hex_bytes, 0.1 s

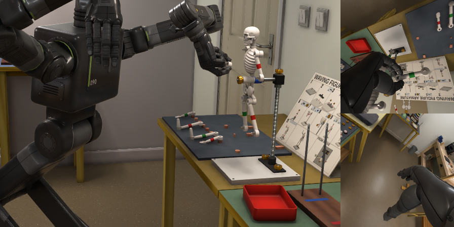R -123 190 1205, 0 100 0, 9 0 -100, 96, tips 15 -12 123, 21 106 124, 4 106 125, -13 107 122, -28 104 102. L 193 292 1776, 87 31 38, 14 -90 42, 12, tips 15 -33 124, 24 -58 125, 6 -61 125, -10 -43 56, -22 -42 51. Base. Camera 617, 1 25 97, 100 -3 0

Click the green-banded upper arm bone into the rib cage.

80080080080080080000080080080080080080080080080080080080080080080074885F7A675B76889DFFF800800800800800800800800800800800800800800800800800800
